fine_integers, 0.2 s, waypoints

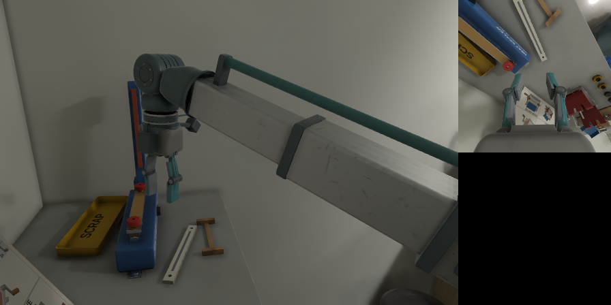R 584 -546 188, 6 -1 -100, -74 67 -5, 44. Base. Camera 556 68 458, -17 -94 -30, -98 18 -1
58382,-54625,18789,-12619,28237,-470,4387,0,0,0

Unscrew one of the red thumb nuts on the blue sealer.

62463,-57753,16568,-4798,30855,-107,4390,12,-6,0
